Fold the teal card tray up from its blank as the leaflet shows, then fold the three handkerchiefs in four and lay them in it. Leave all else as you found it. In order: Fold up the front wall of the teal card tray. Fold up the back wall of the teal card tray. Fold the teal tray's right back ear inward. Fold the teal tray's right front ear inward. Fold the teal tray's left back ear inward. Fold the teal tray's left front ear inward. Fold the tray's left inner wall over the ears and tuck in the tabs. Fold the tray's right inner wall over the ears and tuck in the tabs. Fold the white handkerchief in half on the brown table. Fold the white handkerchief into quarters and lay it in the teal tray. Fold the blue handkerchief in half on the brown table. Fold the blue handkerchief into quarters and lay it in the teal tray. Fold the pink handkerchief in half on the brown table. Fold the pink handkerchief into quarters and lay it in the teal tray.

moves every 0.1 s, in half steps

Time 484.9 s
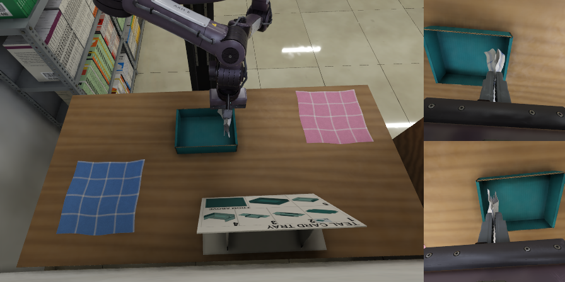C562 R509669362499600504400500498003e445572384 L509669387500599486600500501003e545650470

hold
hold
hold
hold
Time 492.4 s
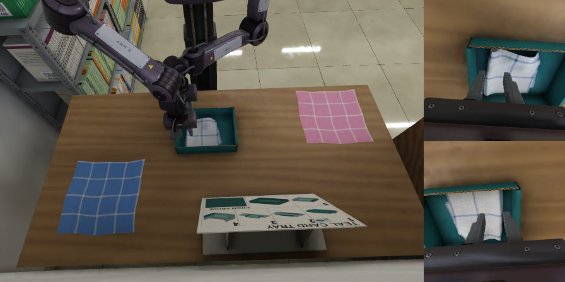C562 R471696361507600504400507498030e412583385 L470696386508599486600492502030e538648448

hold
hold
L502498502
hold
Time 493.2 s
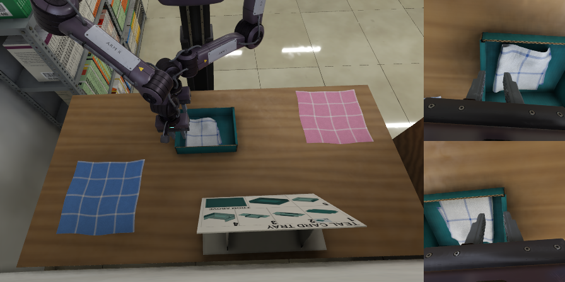C562 R461695357507600503400507501030e404583383 L461696382507599486600493499030e532647443

B524456481
B527450478
B529447476
B530445475
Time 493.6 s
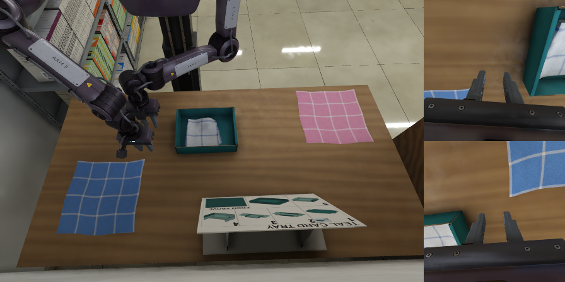C562 R429696344508600503401507508030e377583376 L431696370506599486599492492030e508647427

B529446476
B528448477
B526453479
B523459481
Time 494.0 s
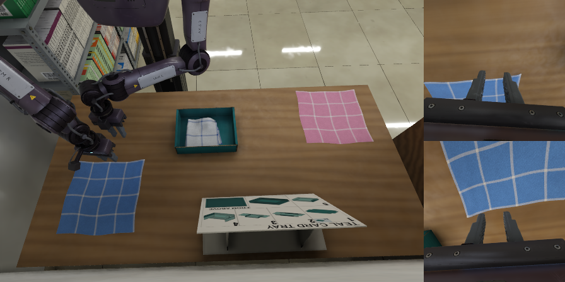C562 R398696335508600502401508515030e347583370 L402696360506599485599492485030e482647412

B518467485
B513476489
B507487494
hold
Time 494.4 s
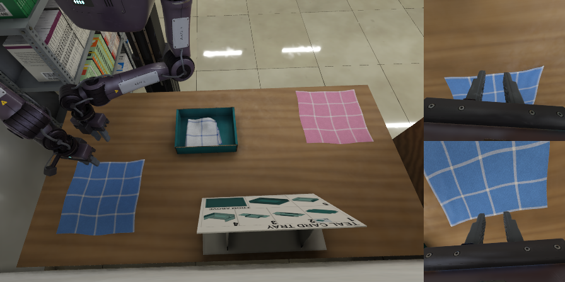C562 R385696332508600502402508517030e333583368 L390696357505599485598492482030e470648406

hold
hold
hold
hold
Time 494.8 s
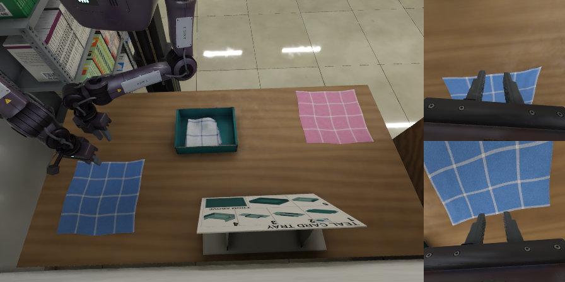C562 R387696333508600502402507517030e333583368 L391696358505599485598492483030e470647406

hold
hold
hold
hold
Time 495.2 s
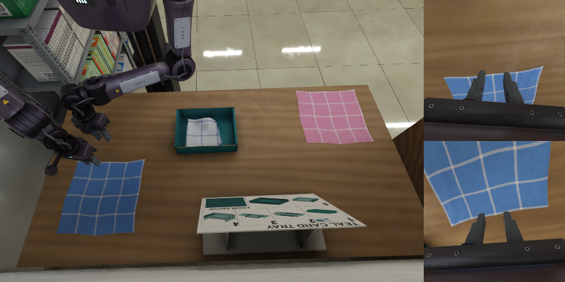C562 R386696333508600502402508517030e333583368 L390696357505599485598492482030e469647405

hold
R497500490500508500503 L506500495500508500503
R490502479500518502506 L511502491502518500506
R485504469500528502500 L517504484504528500500
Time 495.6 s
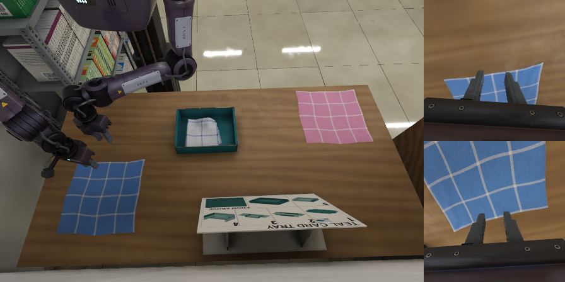C562 R385696330508600502403507524030e333583368 L392696356504599485597492476035e470648406

R482506463500534502510 L522506480504534500505
R481506464500536502500 L526508477504536498500
R479506464500536502504 L528508475504536498504
R475508468502536502500 L527506471504534500500
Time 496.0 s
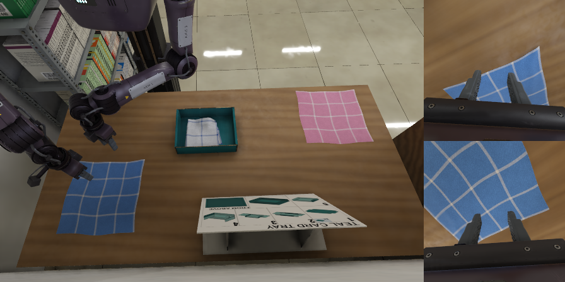C562 R379698321506600501415505552044e335587368 L397698350501599488585493448044e470648408

R475508468500536502504 L527508469504534500504
R473508470500536502500 L529510467504536498500
R473508474500536502504 L531510465504536498504
R474510476500536504500 L530508461504536500500
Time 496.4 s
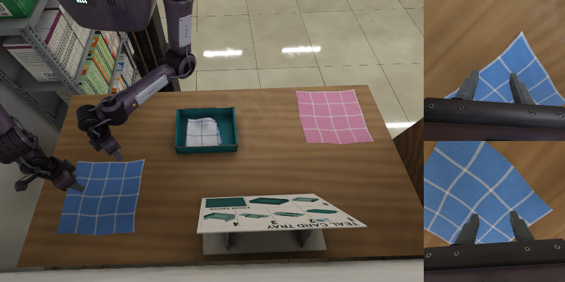C562 R373700314505600500433504574052e336590368 L404701342500600492567494426052e469648408

R474512480500536504504 L530510459504536500504
R474510482500536502500 L532512457504536498500
R473512487500536502504 L532512453504536498504
R473514490500536502500 L528512451504534500500
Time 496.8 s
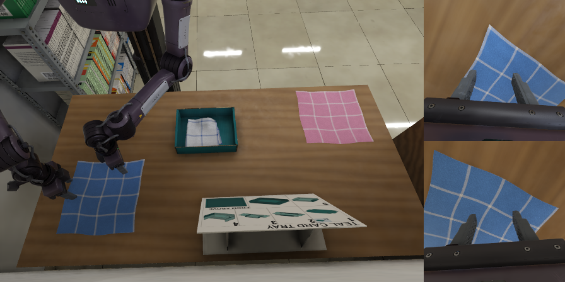C562 R367704310503600499456502590060e338594368 L410704331499600495544496410060e467647404

R475514492500536502504 L527514447502534500504
R475514494500536502500 L529514445502536498500
R478514496500536502504 L529514441504536498504
R480514500500534504500 L526514433504536500500
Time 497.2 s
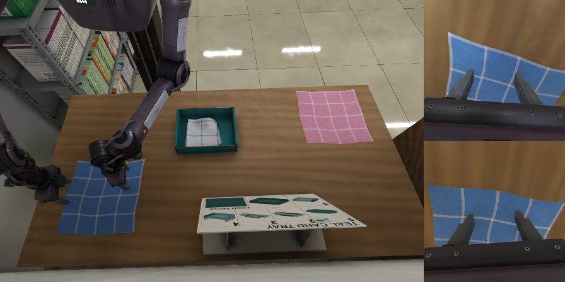C562 R361707308501600499482501598068e340598369 L416707318499600498517499402068e465643393

R480514504500534504500 L523516429504534500500
R488522505502526502500 L516522452502526498500
R492532505500516500500 L508530479500516500500
R501536506500508500500 L504538496500508500500
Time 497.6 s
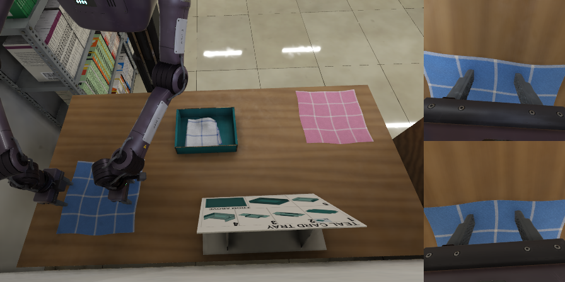C562 R359714308500600500500500600068e343603370 L418714308500600501500501400068e465636379

R500536504500502500503 L504536502500502500503
R502522504 L502522502
hold
hold
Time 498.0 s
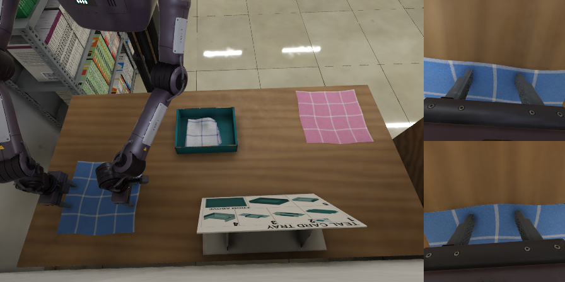C562 R359718308500600500500500600071e349607370 L418718308500600501500501400071e464634377

R501496506498500500503
hold
hold
R500496504
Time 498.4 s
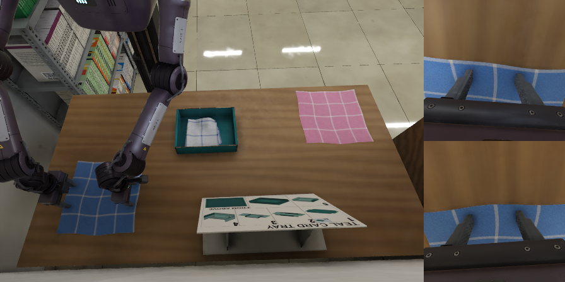C562 R359718308500600500500500600071e348606370 L418718308500600501500501400071e464634377

hold
R501496506
hold
hold
hold
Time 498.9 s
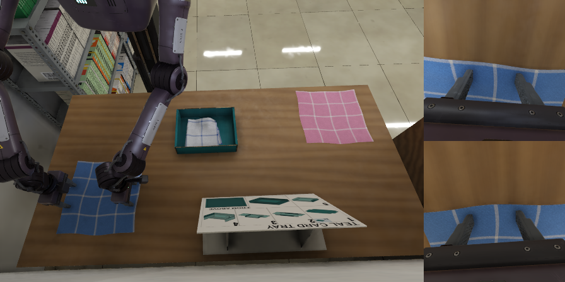C562 R359718308500600500500500600071e348606370 L418718308500600501500501400071e464634377

hold
R501496508
R501494510 L500496504
hold
hold
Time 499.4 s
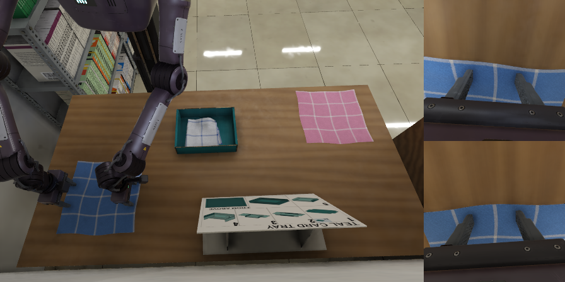C562 R359718309500600500500500600071e346606370 L418718308500600501500501400071e465634378

hold
R500498504 L502498502
R500500500 L502502498
R502500498 L501504494
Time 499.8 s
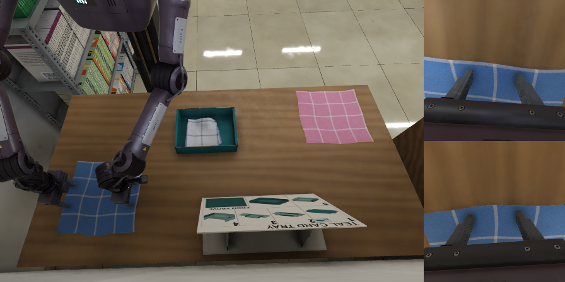C562 R359718308500600500500500600071e348606370 L418718308500600501500501400071e464634377

L502504498
R500498504 L502506502500500500497
hold
R500500504500500500490 L503504506500500500490
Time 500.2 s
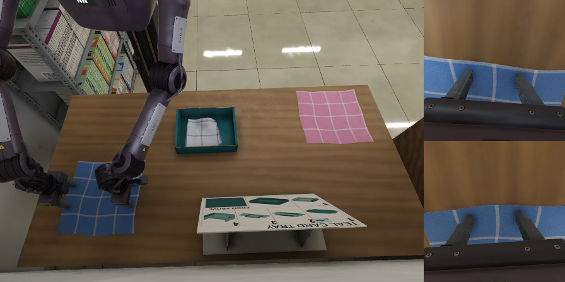C562 R359718308500600500500500600071e350607370 L418718307500600500500500400071e464633376

R500500504
hold
hold
hold
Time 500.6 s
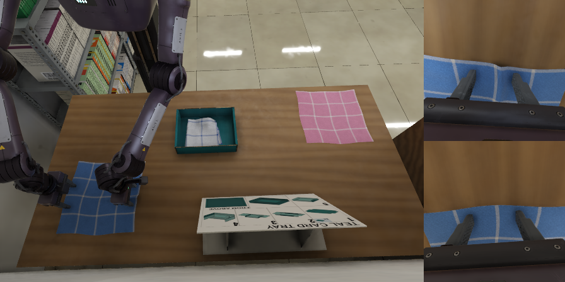C562 R359719308500600500500500600071e351607370 L418718307500600500500500400061e464633376

R500500504
L503506506
hold
R501500506500500500490 L502506504502500500490
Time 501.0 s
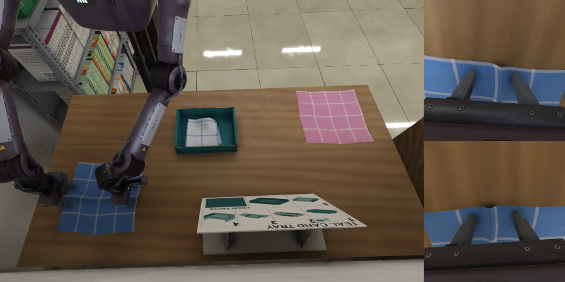C562 R359719308500600500500500600061e351607370 L418718307500600500500500400061e464633376

L502506504502500500490
L503504506500500500490
hold
hold
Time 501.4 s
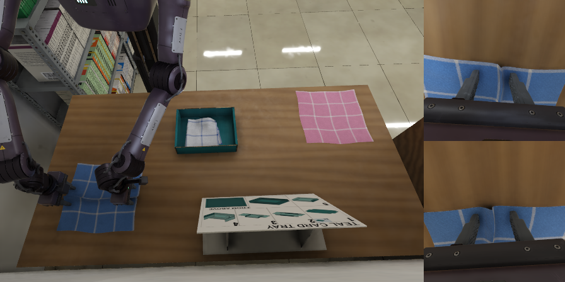C562 R359719308500600500500500600051e351607370 L418718307500600500500500400051e464633376

L503506506
R500500504500500500490 L503506506502500500490
R500500504500500500490 L503506506502500500490
R501500506500500502490 L503504506500500500503
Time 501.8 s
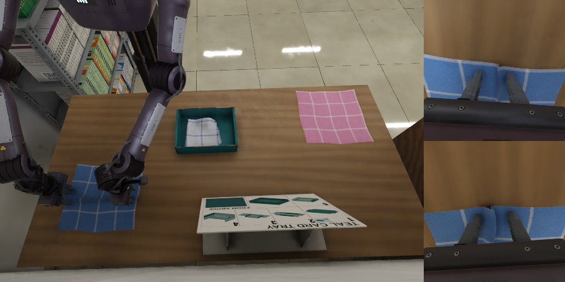C562 R359719307500600500500500600041e352607369 L418718307500600500500500400041e464633376

hold
R501502506500500500500 L503506506
hold
R501500508500500500492 L503504506502500500490
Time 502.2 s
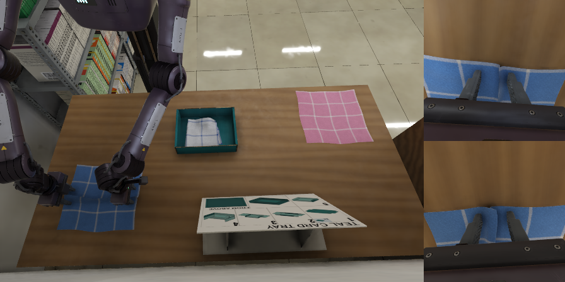C562 R359719307500600500500500600035e353608369 L418718307500600500500500400044e464633376

hold
L503506506
hold
hold
L503504508
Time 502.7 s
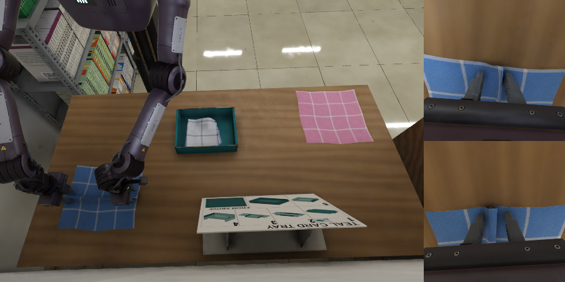C562 R359719307500600500500500600033e352607369 L418718307500600500500500400034e464633376

R501502506500500500490 L503504508502500500490
R501502506500500500490 L503504506500500500490
R501500508500500500490 L503506506
hold
